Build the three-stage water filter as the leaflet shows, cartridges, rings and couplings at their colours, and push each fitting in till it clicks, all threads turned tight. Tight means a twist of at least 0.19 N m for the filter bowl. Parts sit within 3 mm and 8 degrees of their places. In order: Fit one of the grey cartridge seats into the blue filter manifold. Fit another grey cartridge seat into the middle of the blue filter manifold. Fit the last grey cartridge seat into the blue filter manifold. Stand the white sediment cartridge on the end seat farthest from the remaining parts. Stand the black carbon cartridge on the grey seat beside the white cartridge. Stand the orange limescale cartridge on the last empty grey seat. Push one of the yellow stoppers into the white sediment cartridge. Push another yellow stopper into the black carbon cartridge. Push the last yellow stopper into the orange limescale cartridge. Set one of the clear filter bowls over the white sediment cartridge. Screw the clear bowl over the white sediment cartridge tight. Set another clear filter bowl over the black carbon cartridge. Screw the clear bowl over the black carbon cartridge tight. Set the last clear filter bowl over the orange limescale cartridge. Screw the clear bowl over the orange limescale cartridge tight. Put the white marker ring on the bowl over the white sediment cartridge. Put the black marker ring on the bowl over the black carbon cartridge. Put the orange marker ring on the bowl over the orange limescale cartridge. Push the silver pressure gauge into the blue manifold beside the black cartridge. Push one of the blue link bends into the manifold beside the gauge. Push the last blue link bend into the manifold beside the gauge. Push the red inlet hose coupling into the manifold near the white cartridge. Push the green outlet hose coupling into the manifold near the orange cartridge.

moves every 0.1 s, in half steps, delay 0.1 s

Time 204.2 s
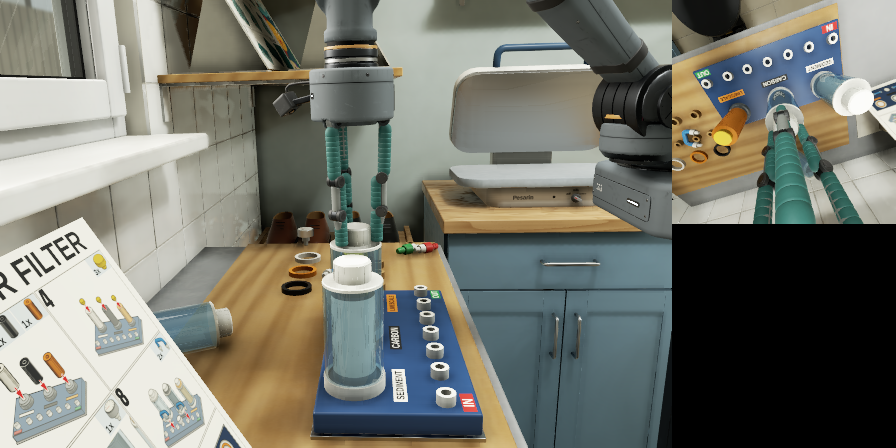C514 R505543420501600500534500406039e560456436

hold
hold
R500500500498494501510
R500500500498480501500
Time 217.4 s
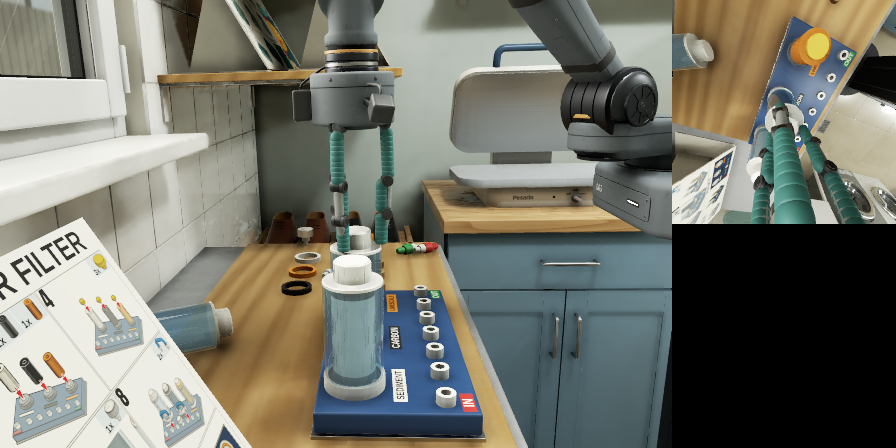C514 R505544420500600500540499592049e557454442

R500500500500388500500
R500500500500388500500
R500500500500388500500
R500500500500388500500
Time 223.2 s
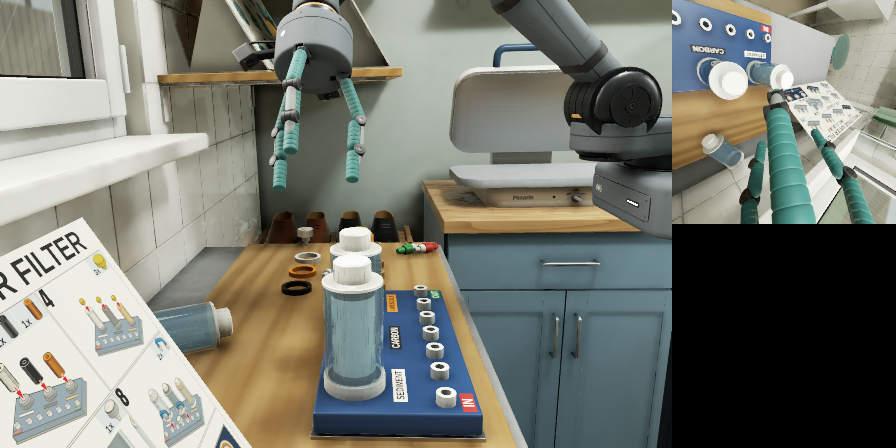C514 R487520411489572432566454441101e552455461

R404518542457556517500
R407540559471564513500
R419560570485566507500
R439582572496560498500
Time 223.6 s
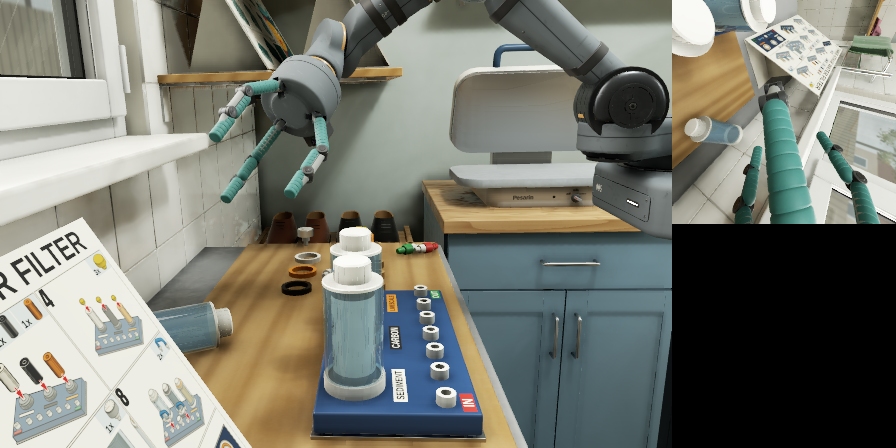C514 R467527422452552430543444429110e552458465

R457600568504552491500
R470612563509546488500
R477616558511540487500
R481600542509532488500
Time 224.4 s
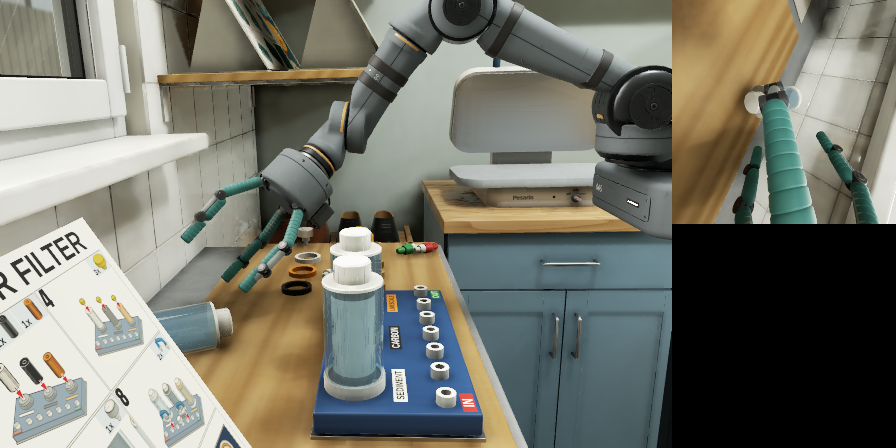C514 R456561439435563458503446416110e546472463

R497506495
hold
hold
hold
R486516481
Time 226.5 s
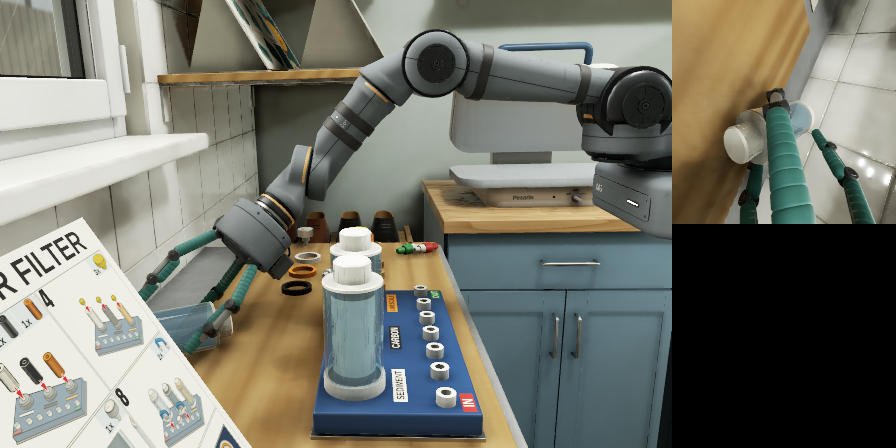C514 R441576426434563459502447415086e534491456

hold
hold
hold
R500500500
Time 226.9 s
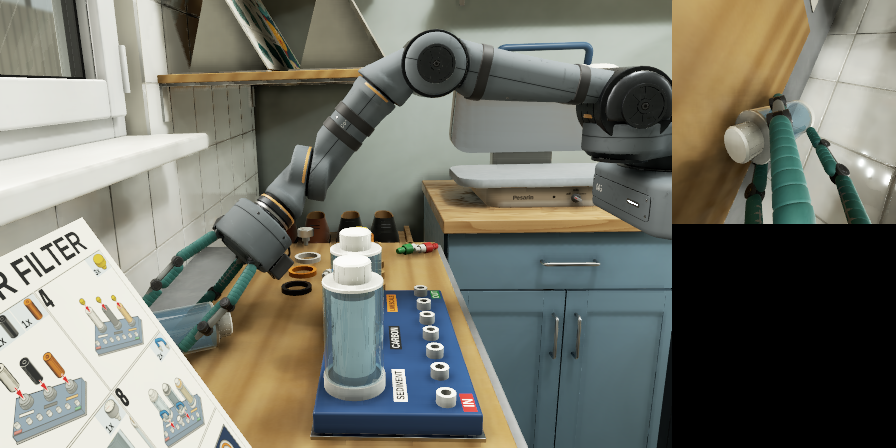C514 R441576426434563459502447415077e534491456

hold
hold
R510468505503500501500
R525436510509494499500
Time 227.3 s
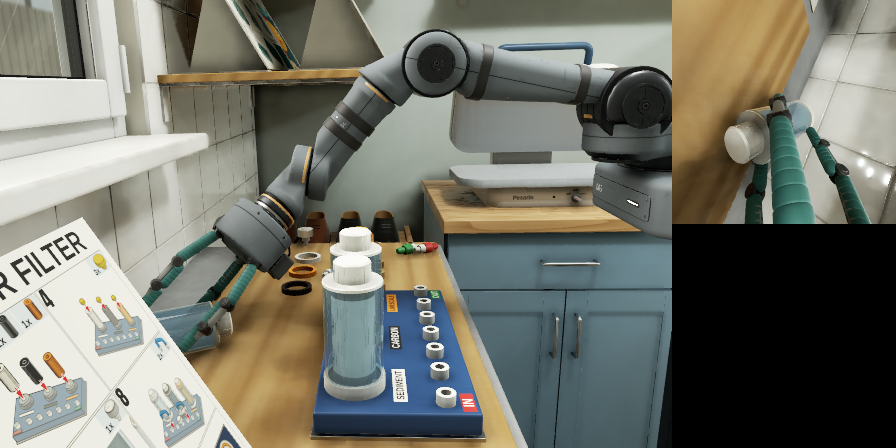C514 R441576426434563459502447415076e535489456

R546410510524478497500
R560404515542462496500
R561408516546458495500
R557416517542462496500
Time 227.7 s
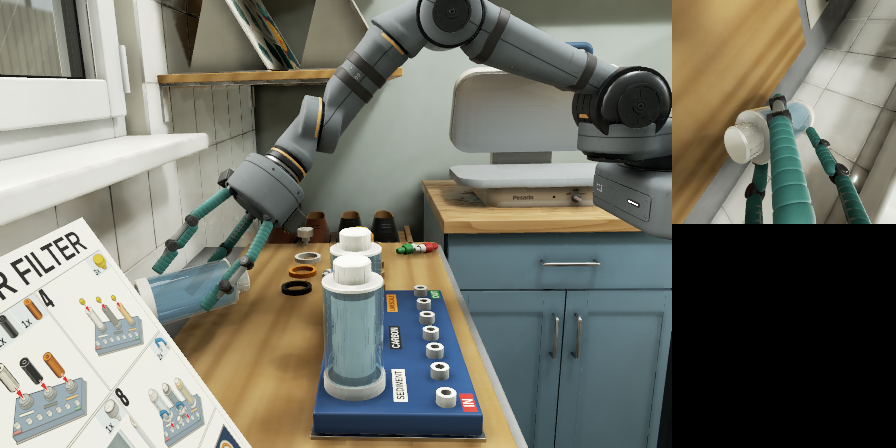C514 R451557429442573463518467407076e542466459

R554422516541462494500
R559416516545460494500
R564410520550458493500
R567410522552454494500
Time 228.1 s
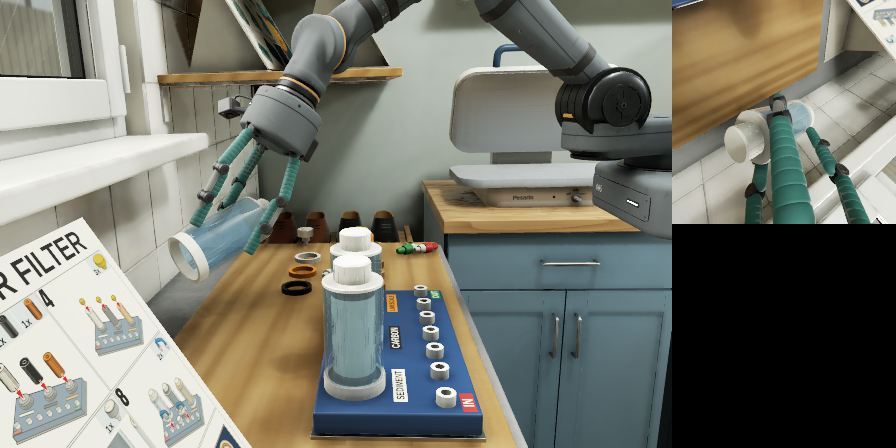C514 R462542432453583471541492409076e550456459

R569418526557452493500
R571436525557452493500
R573454524560452494500
R573476524560450494500
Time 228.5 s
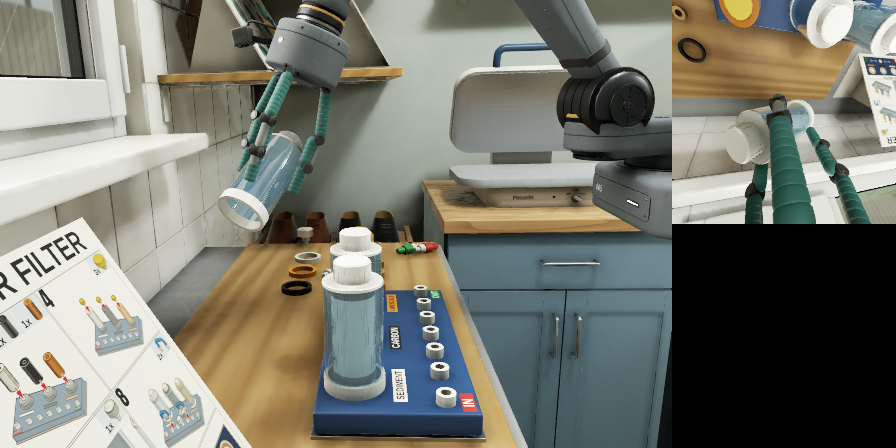C514 R479524438463593495573525436076e564446453

R573494524560450494500
R573508524559450492500
R572512522560450491500
R572514522561450493500
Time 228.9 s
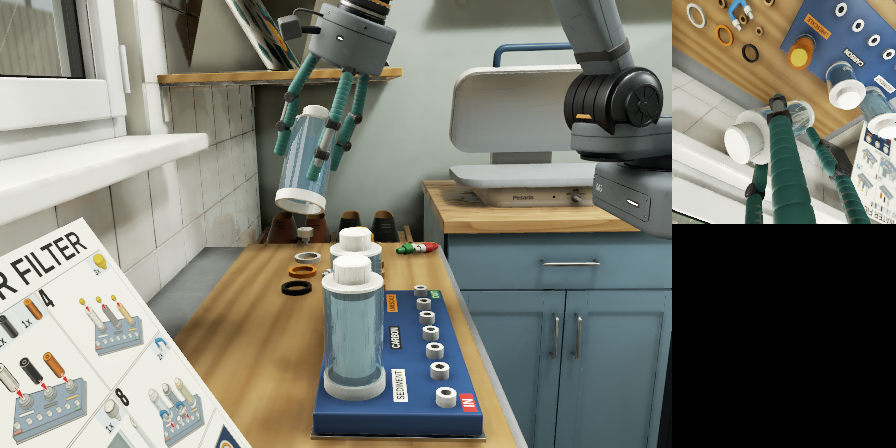C514 R492523442464591518589540476076e573442448

R569514521560452494500
R558516519549458496500
R543520513536470494500
R523524507520484495500
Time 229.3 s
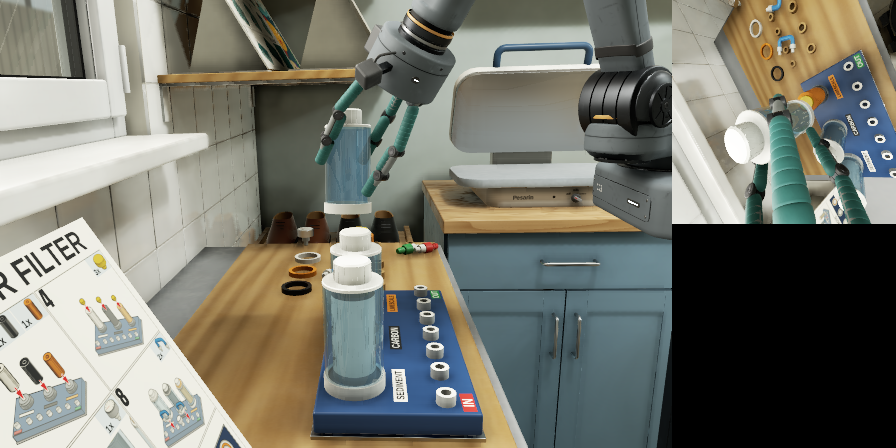C514 R508527447455579541589536528076e585439442

R508522502508494498500
R503516501
R502508499
R500502500
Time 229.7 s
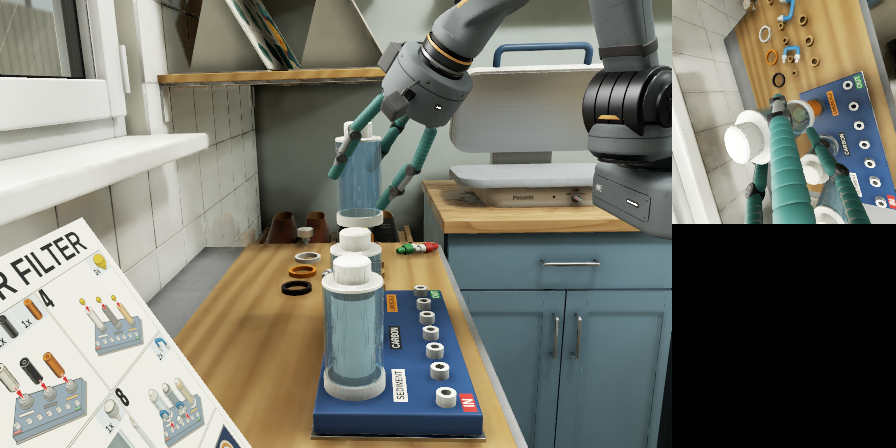C514 R510531448455577544588532535076e584440440

R500500500
hold
hold
R497520502
R491546505498500501500
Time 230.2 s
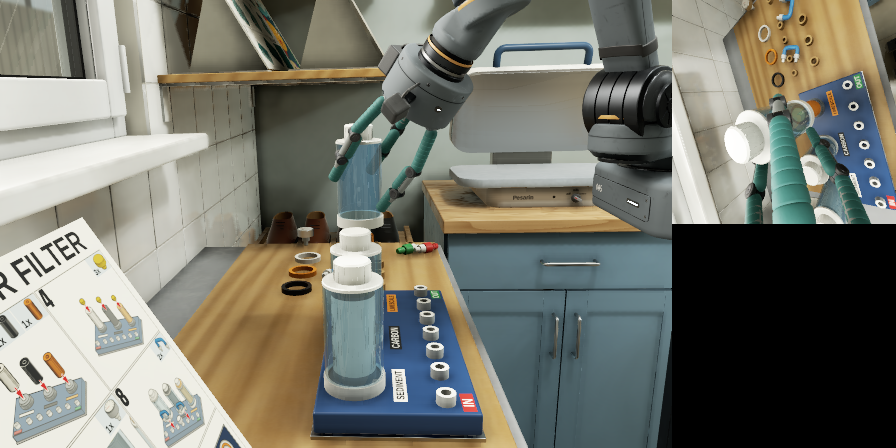C514 R510531448455577544588532535076e584440440

R493566504
R499574503
R503578501499500498500
R502574499
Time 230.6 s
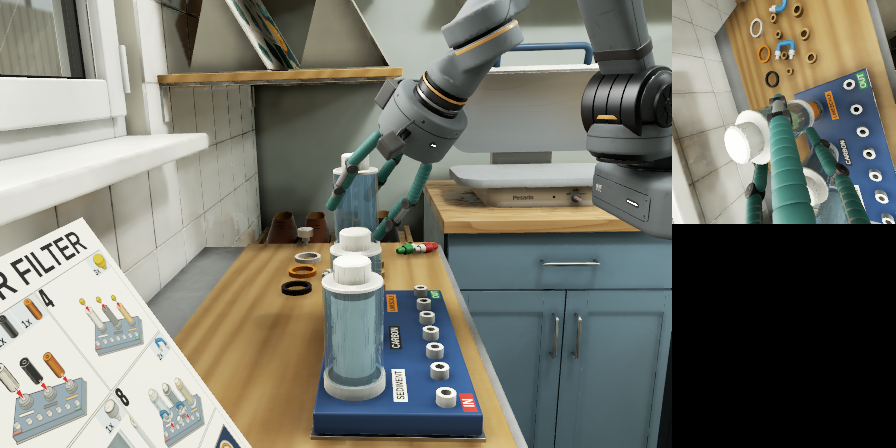C514 R508544449454577544588533534076e577444437

R500556500
R501538502
R503518501
R502508499
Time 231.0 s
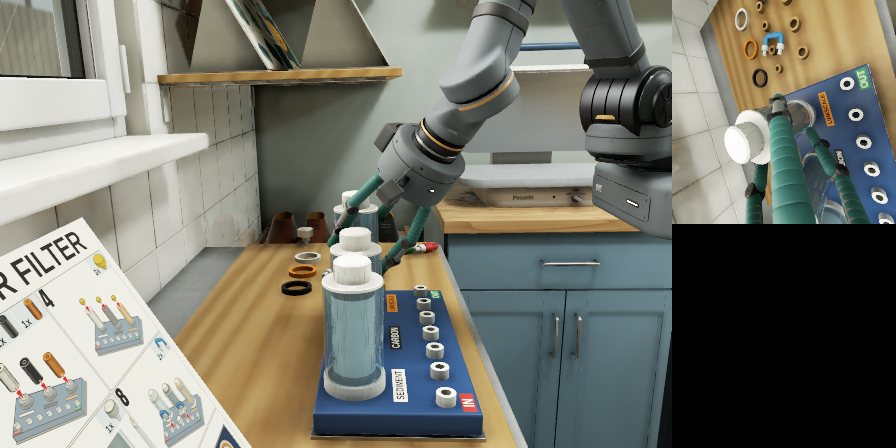C514 R508557449455578544588532534076e568449432

hold
hold
hold
hold
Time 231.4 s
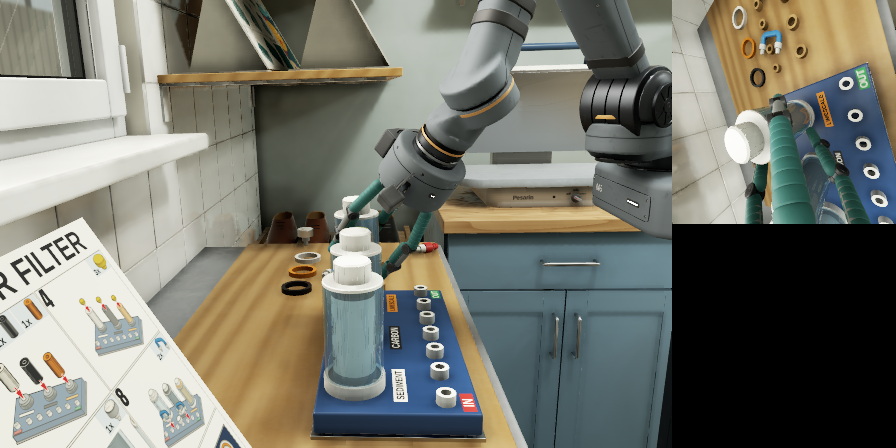C514 R508558449455578543588532534076e568450432

R502500499
R502504496501500502500
R501508495
R501510497
R500510500
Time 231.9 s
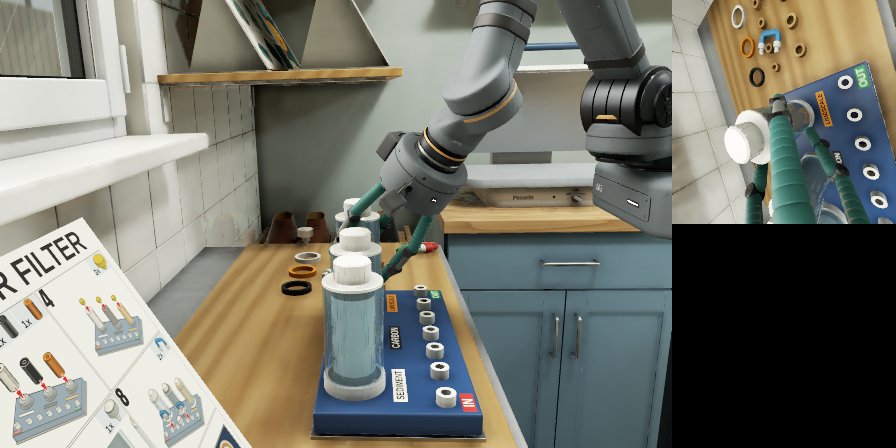C514 R509559448454577544588533534076e567451431

R500508500
R500508500
R500512500
R500500500
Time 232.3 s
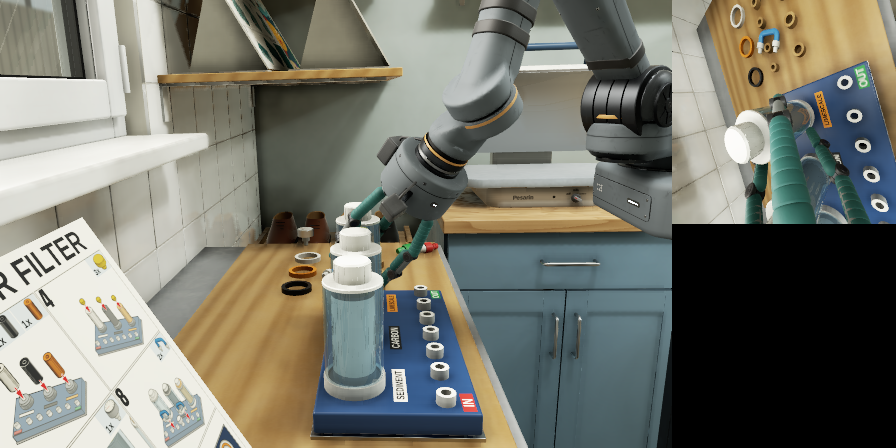C514 R509561448454577544588533535076e566452430

hold
hold
hold
hold
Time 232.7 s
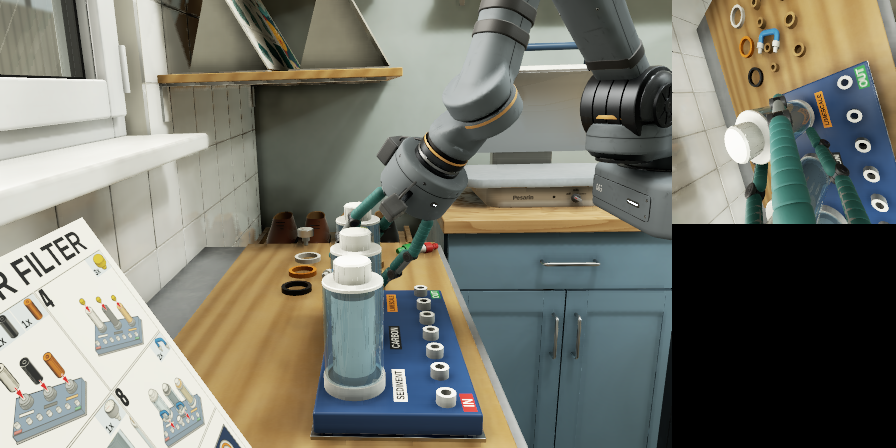C514 R509560448454577544588533534076e566452430

hold
R500500500500500500528
hold
hold
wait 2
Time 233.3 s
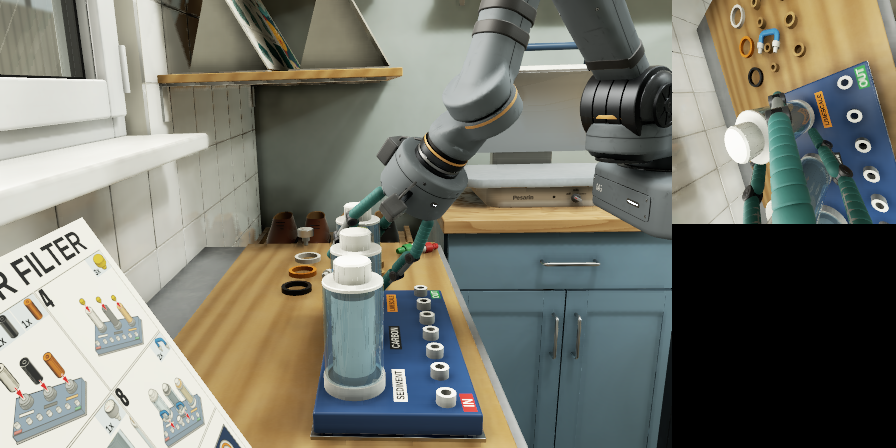C514 R509561448454577544588533535092e566452430

hold
hold
hold
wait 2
R516474483
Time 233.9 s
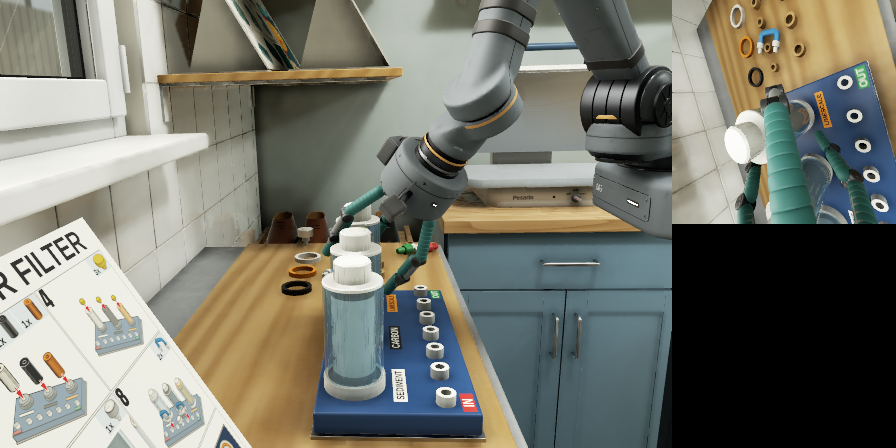C514 R509560448454577544588533534104e566452430

R530444468
R542420458500496496500
R542410461498492492460
R518416484493480481460
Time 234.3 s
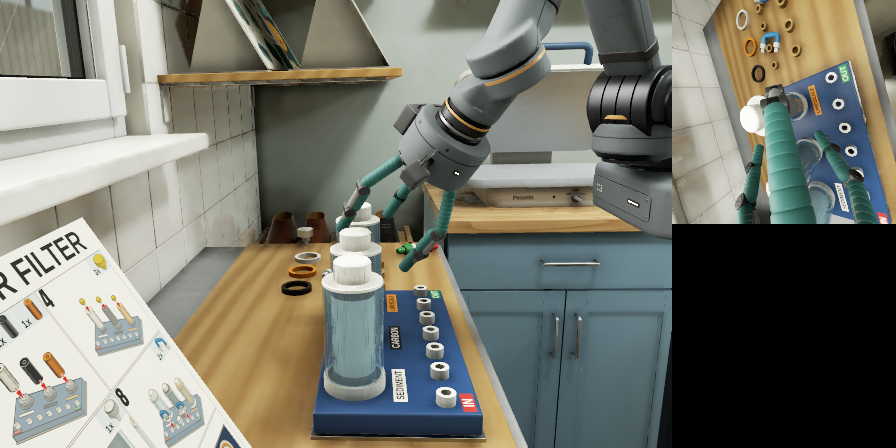C514 R515548441454578542588531536104e577445431

R492424507490468469460e531468589
R474440523486458462460e496480605
R469458526484452458466e468494606
R470472528483450457500e445506594
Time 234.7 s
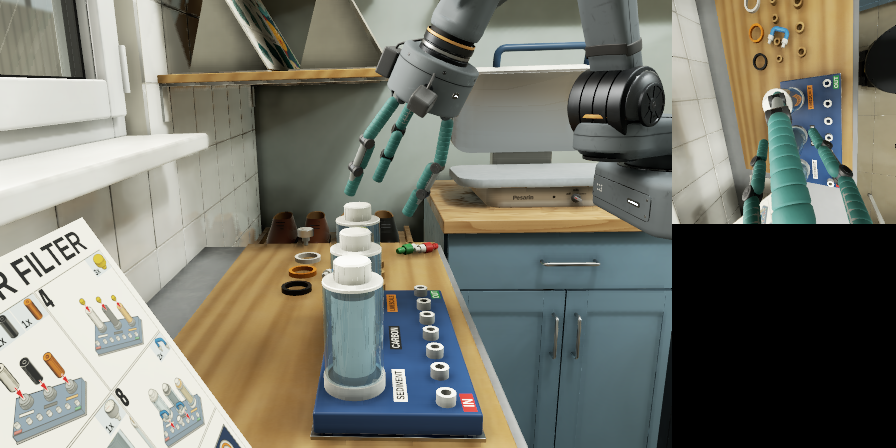C514 R514533442465590526581516556079e585438448

R472486527481446453500
R472500527480448456500
R474508523483458464500
R482512516488468472500
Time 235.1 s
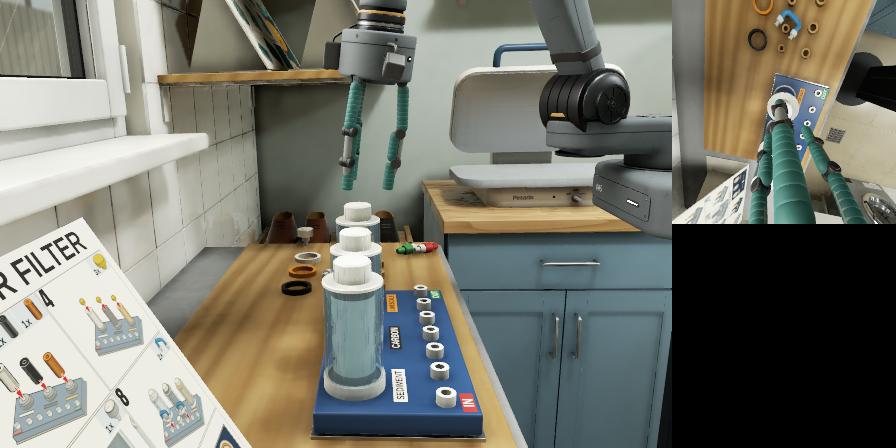C514 R508531448494600504555500584058e567443465

R491516508493482485500
R496516505
R499510503
R501506502
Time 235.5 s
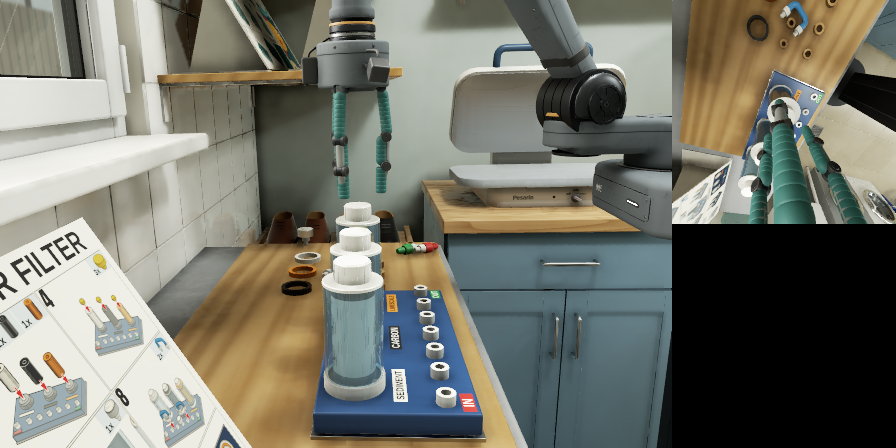C514 R506533450500600500548499588058e561446466

R500504500
hold
hold
hold
R501518502500500500492
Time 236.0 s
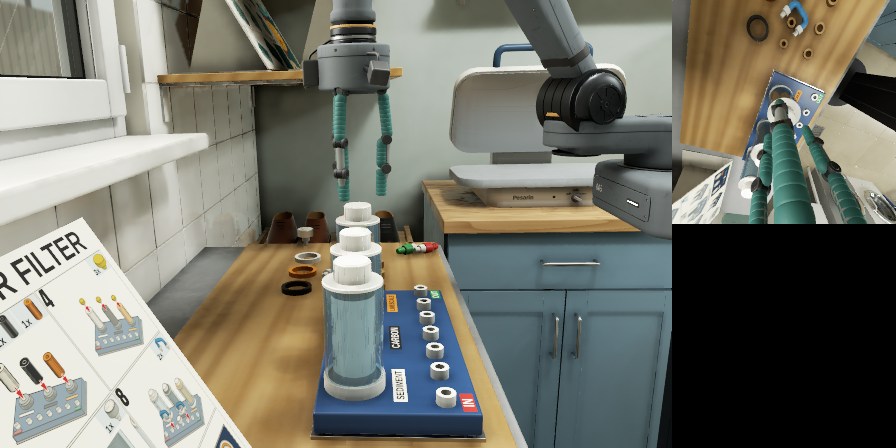C514 R506534450500600500548500588058e561446466

R503534501
R502536499
R502528499
R501516502
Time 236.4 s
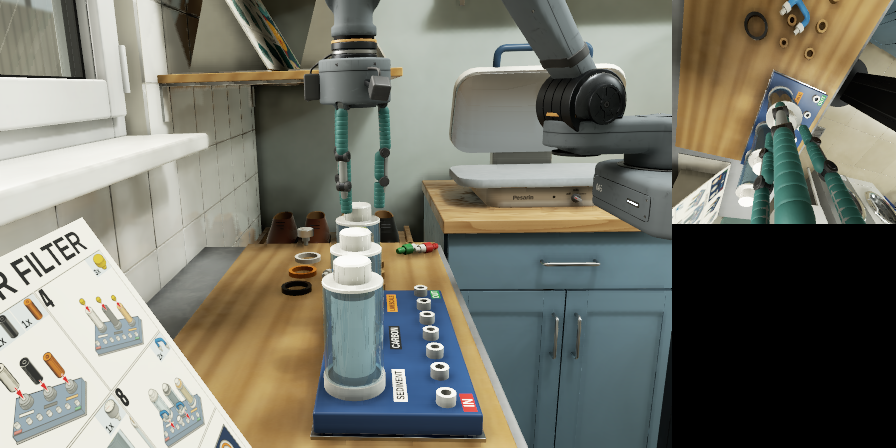C514 R507539450500600500548500588050e560447466

hold
R500500500
R502500499500500500477
hold
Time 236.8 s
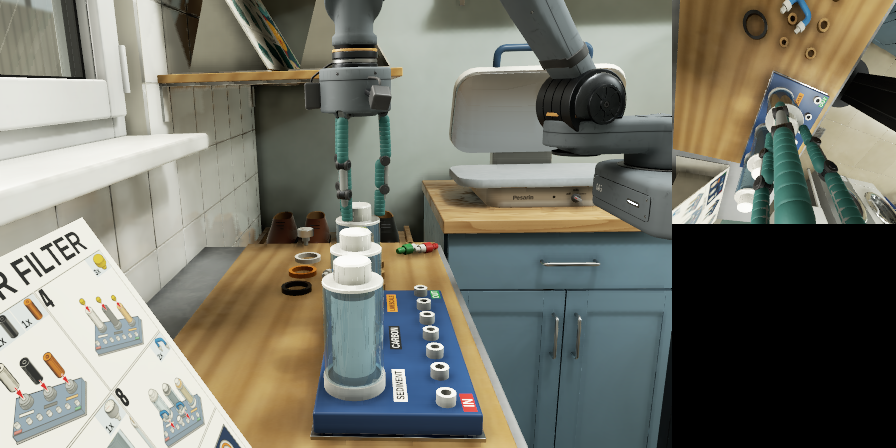C514 R507542450500600500548500588050e560447466

hold
hold
hold
hold
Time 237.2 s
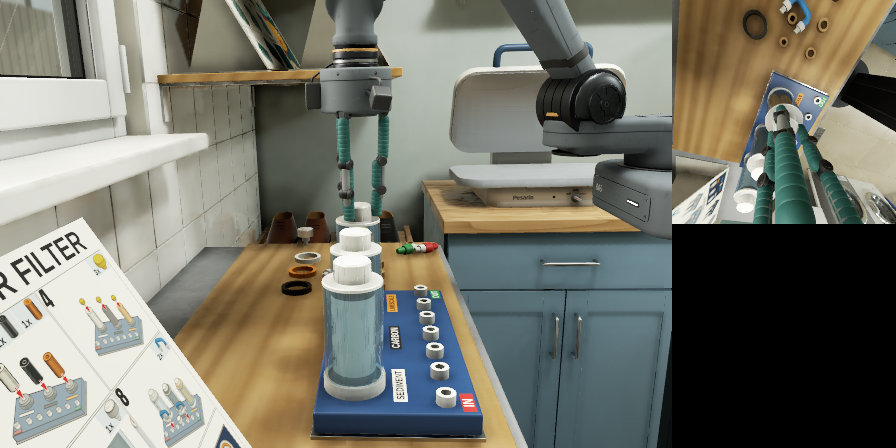C514 R507542450500600501548500588039e560447465

hold
hold
hold
hold
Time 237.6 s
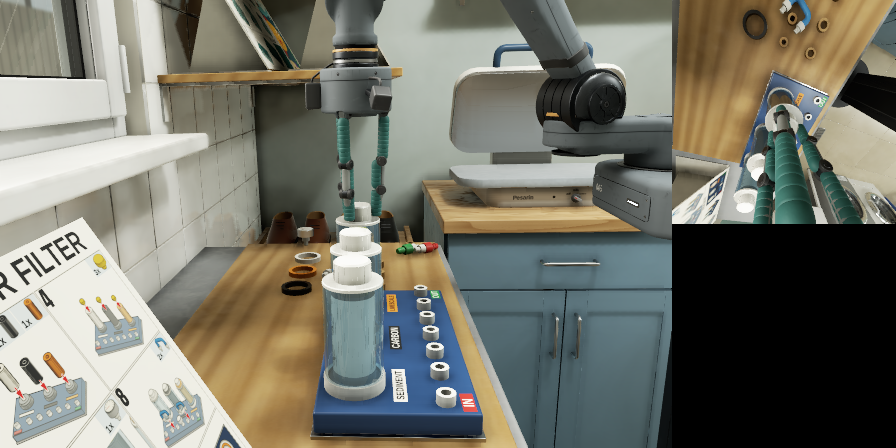C514 R507542450500600501548500588038e560447465

R499500498500542500500
R499500498500584500500
R499500498500598500500
R499500498500600500500
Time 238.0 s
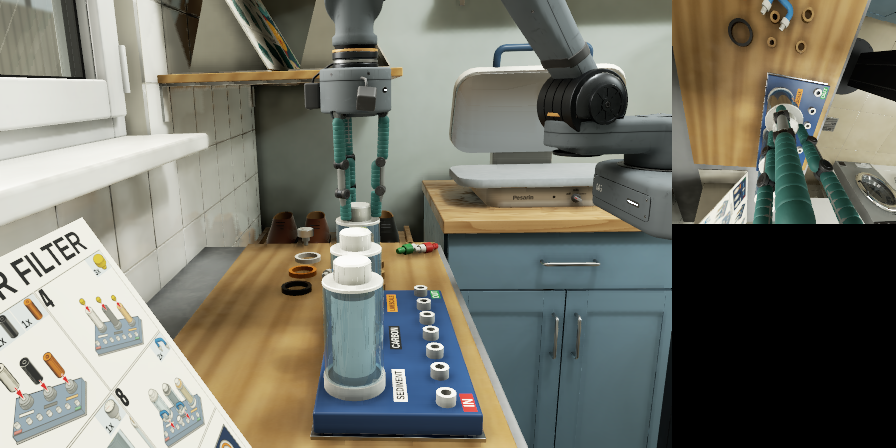C514 R507542450500600501572499569038e560447465

R499500498500602500500
R499500498500600500500
R499500498500600500500
R499500498500600500500
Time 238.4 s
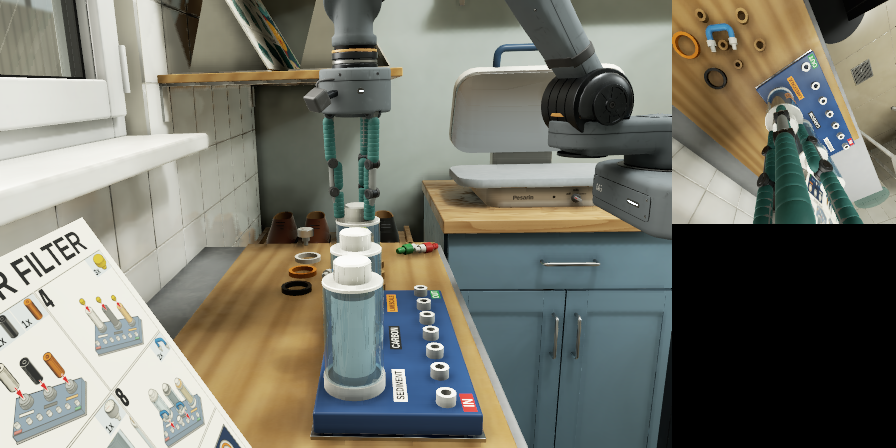C514 R507542450500600501600500501038e560447462

R499500498500600500500
R499500498500600500500
R499500498500600500500
R499500498500592500500
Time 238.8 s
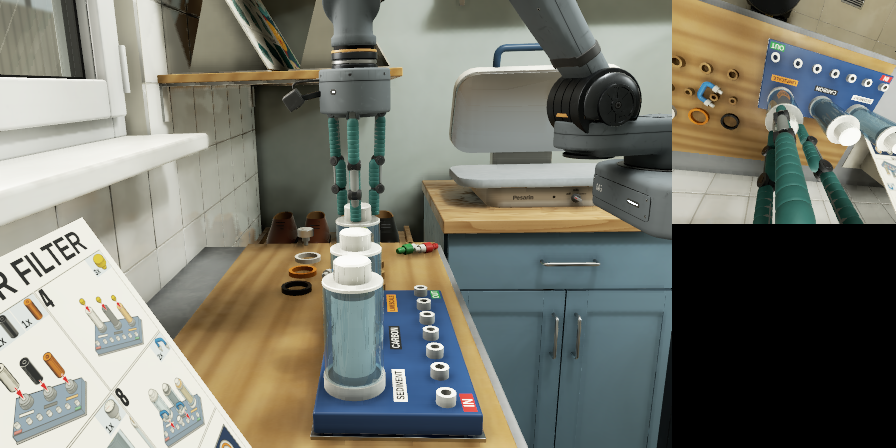C514 R507542450501600500566500425038e560447460

R499500498500558500500
R499500498500522500500
hold
hold
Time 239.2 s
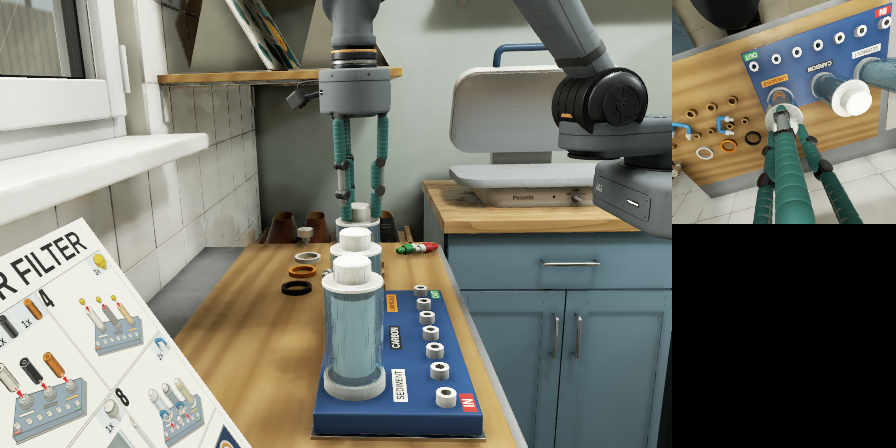C514 R507542450501600500536500407038e560447459

R499500498500492500511
R499500498500480500500
R499500498500444500500
R499500498500408500500
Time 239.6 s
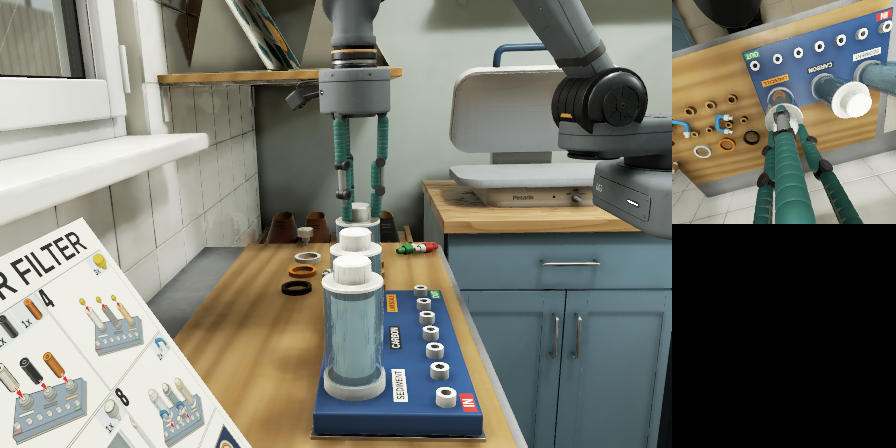C514 R507542450501600500546500411038e560447459

R499500498500390500500
R501500502500390500500
R501500502498388501500
R501500502498388501500
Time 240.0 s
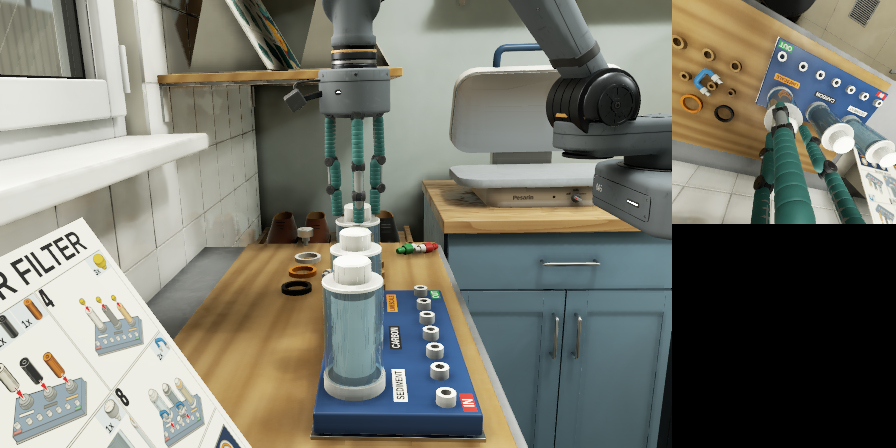C514 R507542449500600501596500471049e560447462

R500500500500388500500
R500500500500390500500
R500500500499390498500
R500500500499390498500
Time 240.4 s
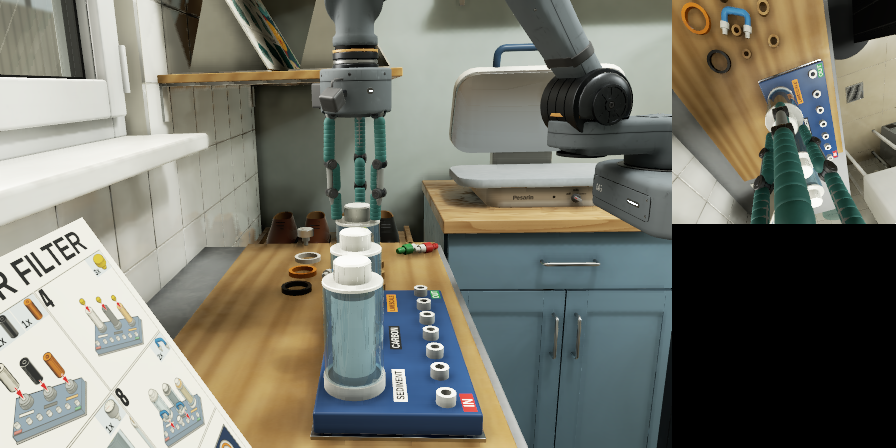C514 R507542450500600500590500543049e560447463

R500500500500388500500
R500500500500388500500
R500500500500390500500
R500500500500388500500
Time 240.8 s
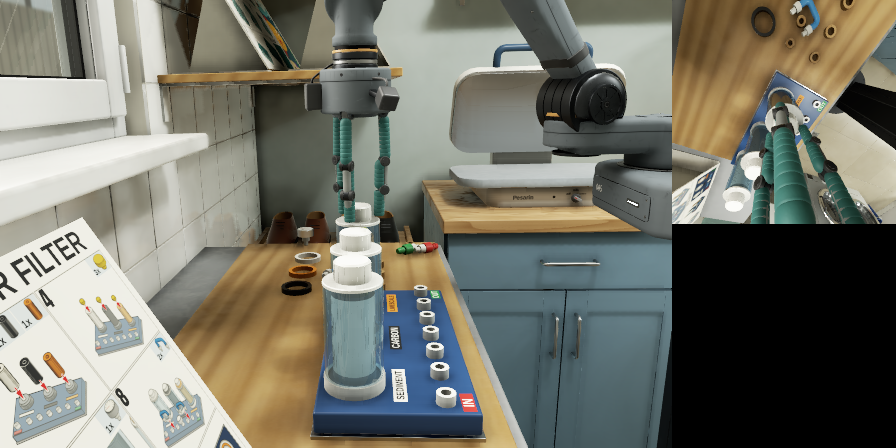C514 R507542450500600501518499598049e559447466

R500500500500388500500
R500500500499390498500
R500500500499390498500
R500502500500388500500
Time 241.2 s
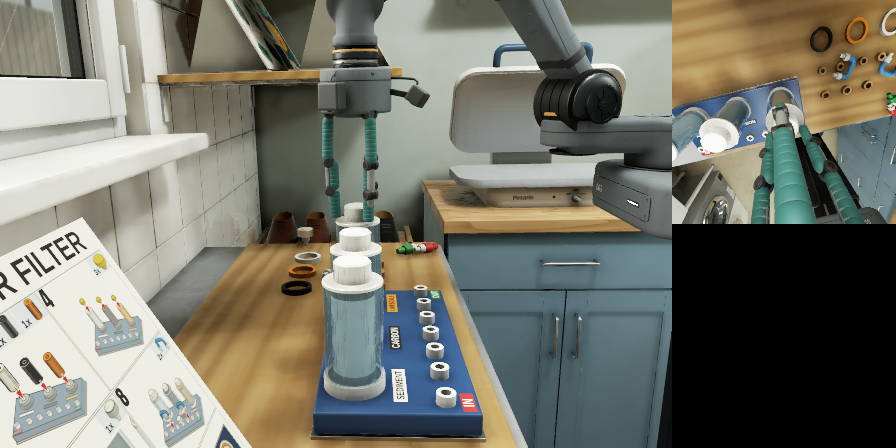C514 R507542450500600500448500585049e559448467

R500502500500388500500
R500500500500396500478
R500498500500434500500
R500500500500476500500
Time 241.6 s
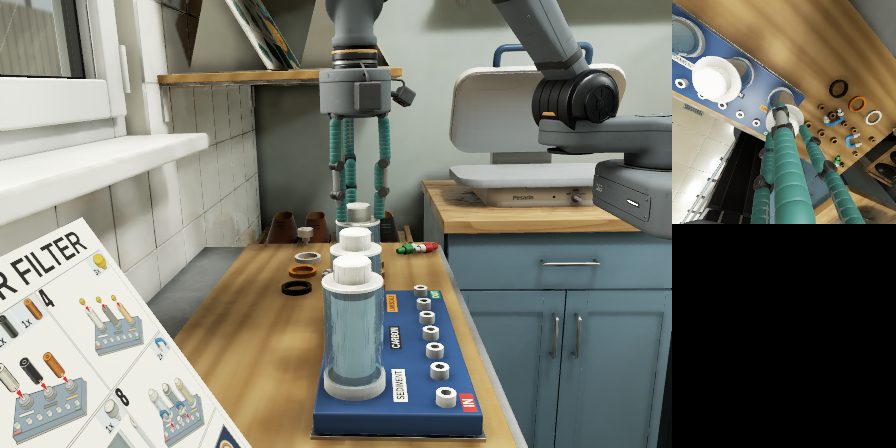C514 R507542449500600500402500520048e559449469

R500500500
hold
hold
R500500500500544500500
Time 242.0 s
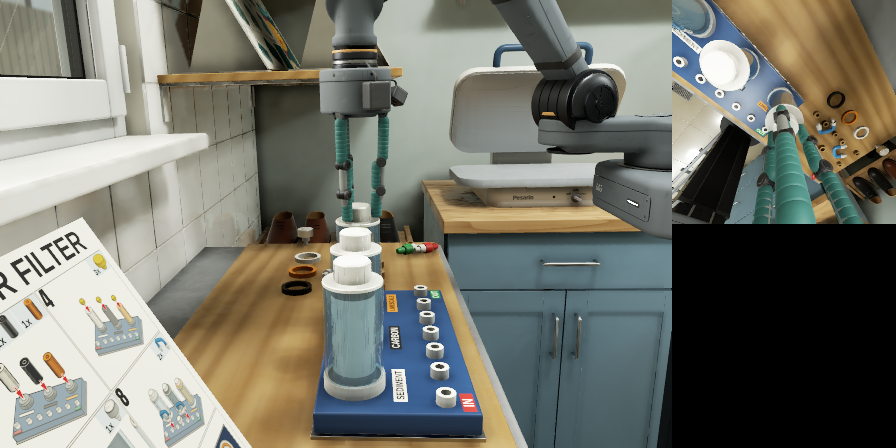C514 R507542450500600500400500509039e559449469

R500500500500586500500
R500500500500602500500
R500500500500602500500
R500500500500602500500
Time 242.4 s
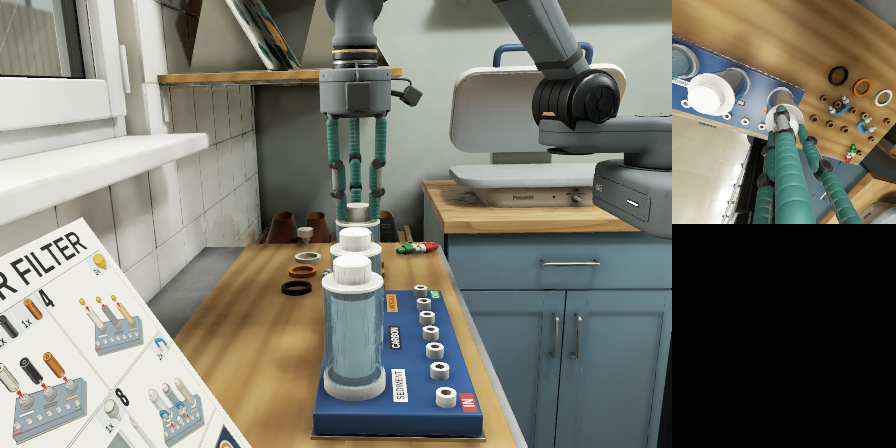C514 R507542450500600500423500564038e559448468

R500500500500602500500
R500500500500602500500
R499500498500602500500
R501500497500602500500
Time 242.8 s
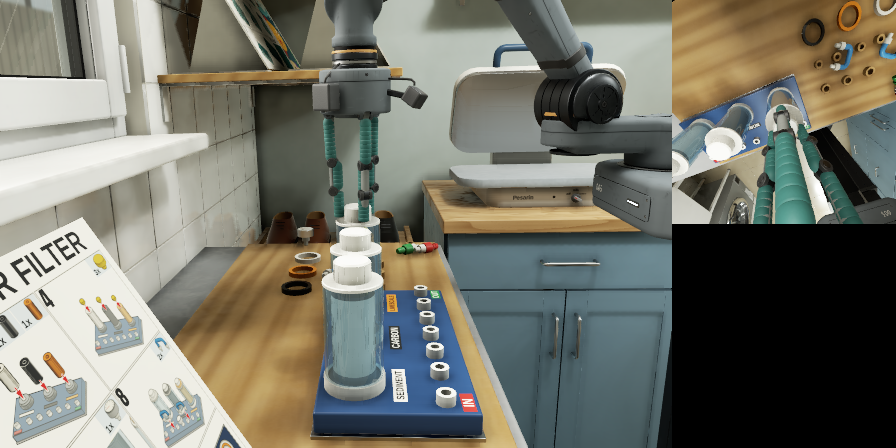C514 R507542450500600500490500600038e559448466

R501500497500602500500
R499500498500604500500
R499500498500604500500
R499500498500602500500e501500497
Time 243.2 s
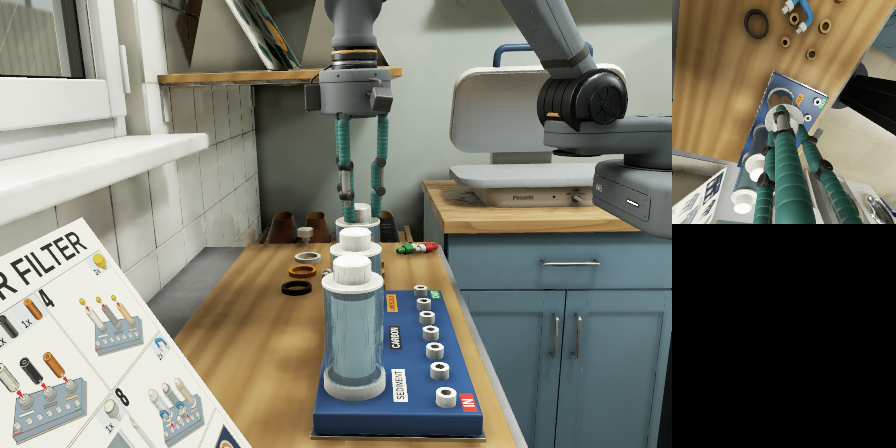C514 R507542450500600500562499578038e559447464

R499500498500602500500
R499500498500602500500
R499500498500604500500
R499500498500602500500
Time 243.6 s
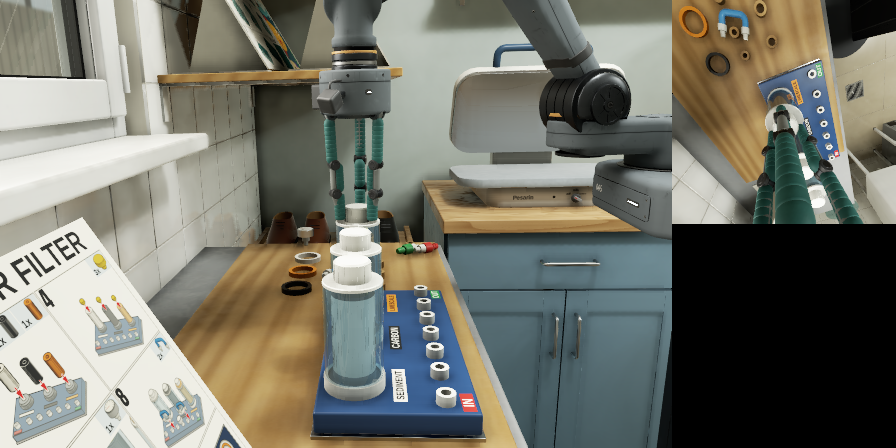C514 R507542450501600501599499513038e560447463

R499500498500602500500
R499500498500604500500
R499500498500602500500
R499500498500602500500
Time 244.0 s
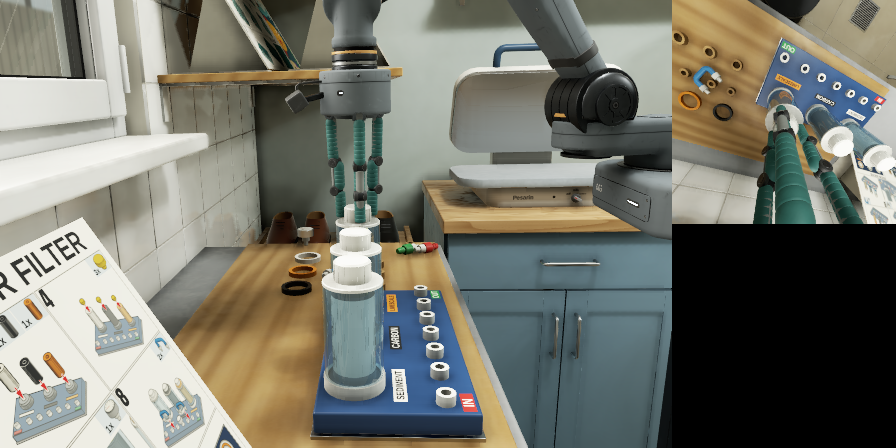C514 R507542450501600500580500440038e560447461

R497500499500594500500
R497500499500560500500
hold
hold
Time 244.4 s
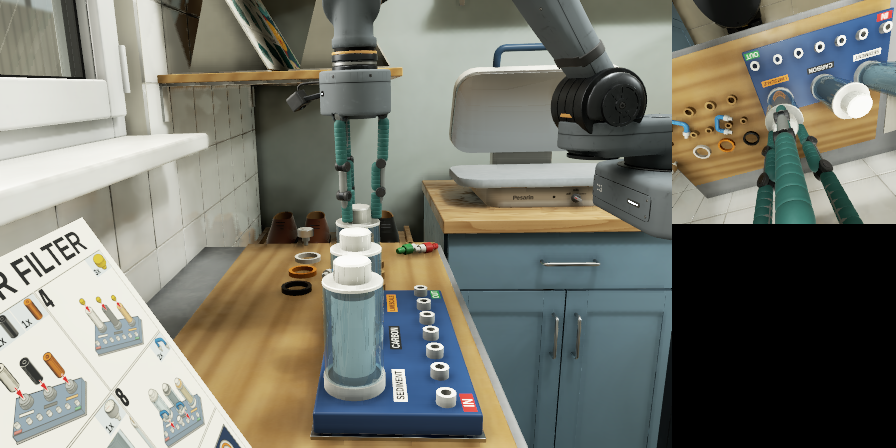C514 R507542450501600500536500407038e560447459

hold
R497500499500494500511
R497500499500482500500
R499500498500444500500
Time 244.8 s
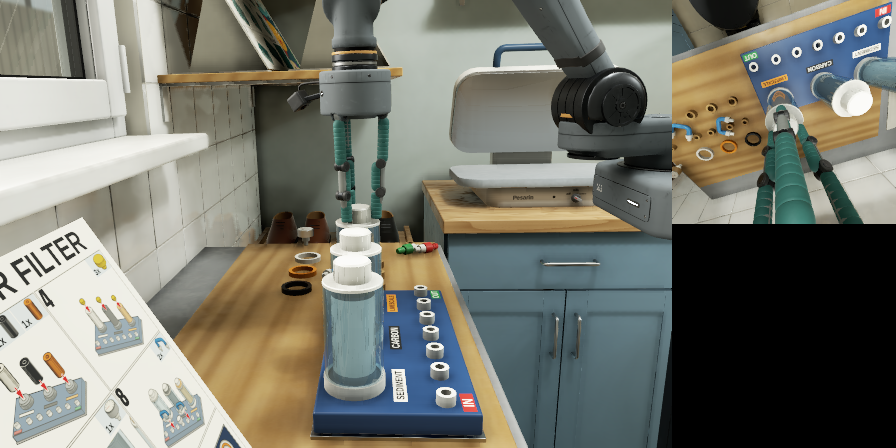C514 R507542450501600500537500407040e560447459

R500500500500408500500
R501500502500392500500
R501500502500388500500
R500500500500388500500
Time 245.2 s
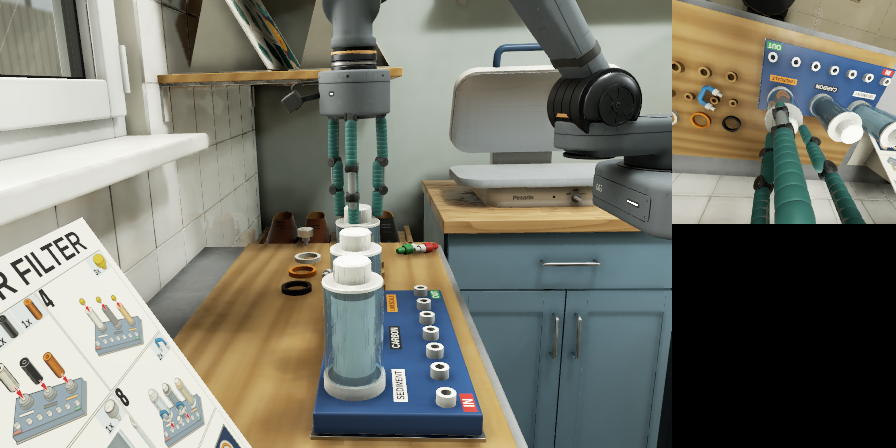C514 R507542450501600501588500452049e560447461

R500500500500388500500
R500500500500388500500
R500500500499390498500
R500500500499390498500
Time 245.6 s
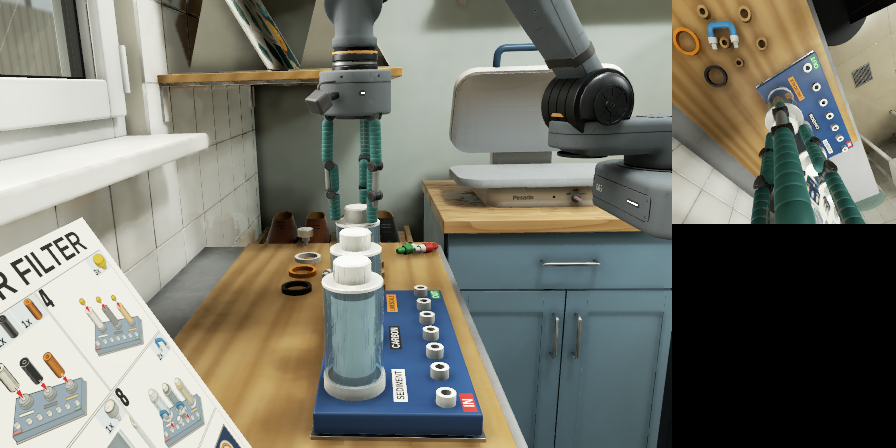C514 R507542450500600501597500524049e560447463

R500502500497388499500
R500500500498390501500
R500500500500390500500
R500500500500390500500
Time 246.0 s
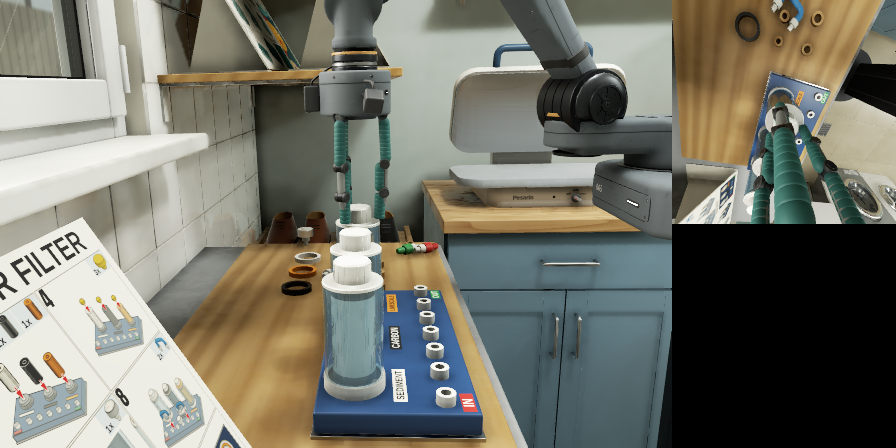C514 R507542450500600500539500592049e559447466

R500500500500390500500
R500500500500390500500
R500500500499388498500
R500500500499388498500
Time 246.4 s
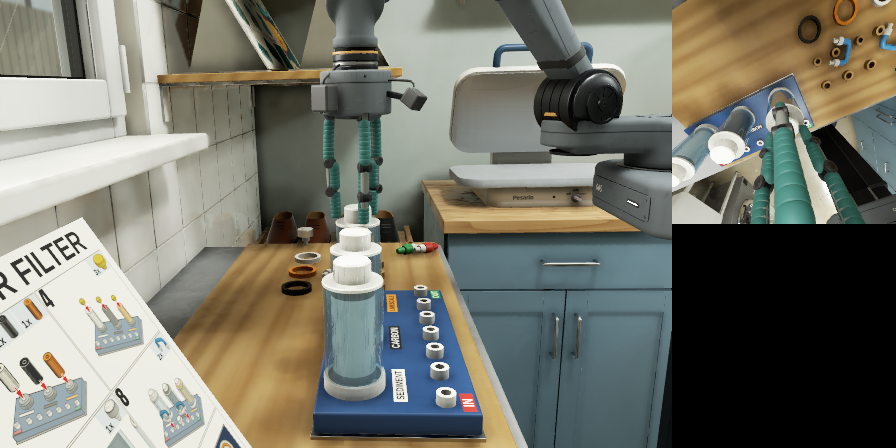C514 R507542450500600500468499595049e559448467

R500500500500388500500
R500500500500390500500
R500500500500396500478
R500500500500436500500
